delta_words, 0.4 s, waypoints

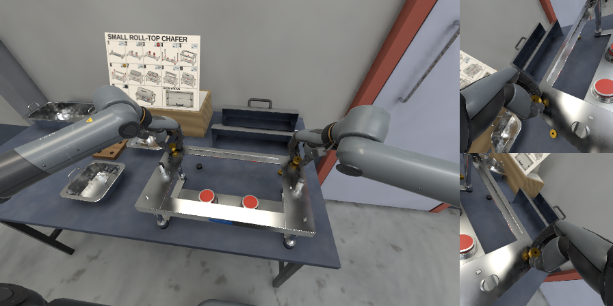R 213 412 379, 0 100 1, -35 -1 94, 17, tips 15 31 123, 25 66 125, 6 64 124, -13 41 58. L -192 416 438, -2 100 -1, -64 -3 -77, 15, tips 18 -32 123, 25 -63 123, 6 -66 124, -13 -42 58. Base. Camera 604, 0 71 70, 100 0 0

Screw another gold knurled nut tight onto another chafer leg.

R left 2 away 3 cw 49 close 13t500502500i500499500m500499500r500501499 L left 3 down 3 away 2 tipnear 1 cw 48 close 13t500498500i500501500m500501500r500500500 B500500500
